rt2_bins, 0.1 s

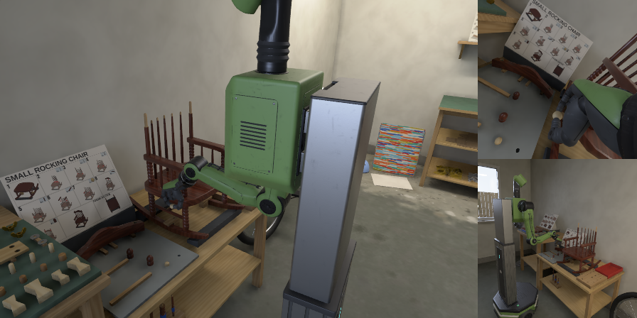R 490 -194 179, 4 3 -100, 99 -16 4, 7, tips 18 29 106, 18 57 108, 7 44 64, -11 42 57. Base. Camera -200 646 838, 41 -82 -39, -89 -45 3

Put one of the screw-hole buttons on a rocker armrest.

0 131 124 147 128 126 123 246 128 128 128 128 128 128 128 128 128 128 128 128 128 128 128
